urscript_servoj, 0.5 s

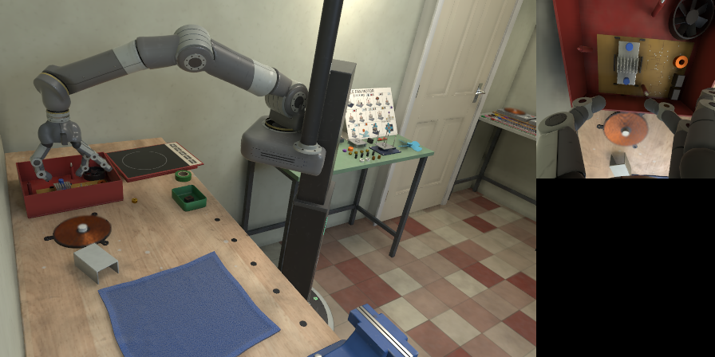R joints -55 61 -38 64 15 76 126, 637 414 996, 2 1 -100, -63 -78 -2, 65, tips 0 -46 172, 30 122 160, 0 43 175, -30 124 157. Torso joints 862. Base. Camera -201 1317 1615, 19 -87 -46, -96 -27 12
servoj([-0.9556, 1.0697, -0.6554, 1.1168, 0.2616, 1.3187, 2.1905])
rq_move(146)
set_thumb([0.000, -0.046, 0.172])
set_index([0.030, 0.122, 0.160])
set_middle([0.000, 0.043, 0.175])
set_ring([-0.030, 0.124, 0.157])
set_torso([0.862])
set_base([0.000, 0.000, 0.0000])

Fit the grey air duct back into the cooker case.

servoj([-1.1501, 1.0051, -0.6426, 1.2154, 0.2397, 1.2932, 2.2515])
rq_move(135)
set_thumb([0.000, -0.048, 0.175])
set_index([0.030, 0.126, 0.156])
set_middle([0.000, 0.047, 0.178])
